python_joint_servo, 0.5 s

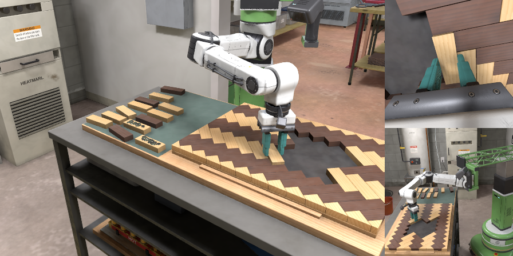R joints 34 101 -96 76 -78 87 26, 883 60 72, 0 0 -100, 25 -97 0, 34. Torso joints 325. Base. Camera 1833 -21 618, -88 -15 -45, -16 99 -2
arm.servo_j([0.601, 1.755, -1.682, 1.333, -1.368, 1.510, 0.459])
arm.gripper.move(0.034)
torso.move(0.325)
base.move(0.000, 0.000, 0.000)

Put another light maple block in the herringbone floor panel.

arm.servo_j([0.602, 1.749, -1.685, 1.335, -1.372, 1.505, 0.459])
arm.gripper.move(0.046)
base.move(0.000, 0.000, -0.001)
